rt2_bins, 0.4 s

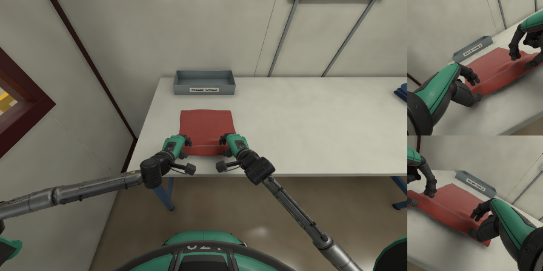R 458 -84 846, 38 25 -89, 91 7 41, 24, tips 15 27 124, 24 66 125, 6 66 125, -10 40 66, -21 39 59. L 449 67 847, 37 -26 -89, -91 8 -40, 24, tips 15 -27 124, 24 -66 125, 6 -66 125, -10 -41 66, -21 -39 59. Base. Head 0 46. Camera 114 0 1340, 64 0 -77, 0 -100 0

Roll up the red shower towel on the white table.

0 127 128 127 128 126 128 188 128 128 128 128 128 128 128 128 128 128 128 128 128 128 128 126 128 127 128 126 128 186 128 128 128 128 128 128 128 128 128 128 128 128 128 128 128 128 128 128 128 128
